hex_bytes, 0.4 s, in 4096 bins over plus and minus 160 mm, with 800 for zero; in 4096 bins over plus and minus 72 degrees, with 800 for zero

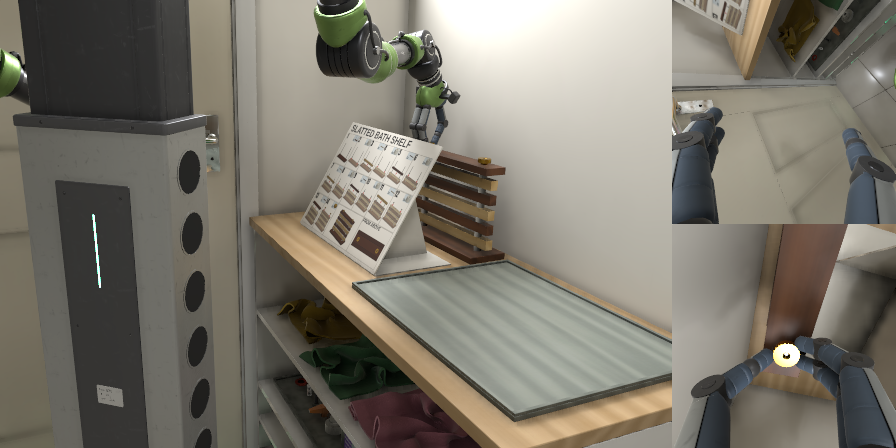R 237 242 1587, 0 100 0, -73 0 -68, 22, tips 0 -20 143, 12 20 146, -12 20 146. L -411 356 1340, 34 64 68, -28 77 -58, 126, tips 0 75 145, 12 -74 147, -12 -74 147. Base. Camera 475, 0 28 96, 100 -2 0

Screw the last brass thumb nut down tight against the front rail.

8067FE8007FE8018AAFC68008C67C28007727CE8007757CE800800800800800800000800800800800800800800800800800800800
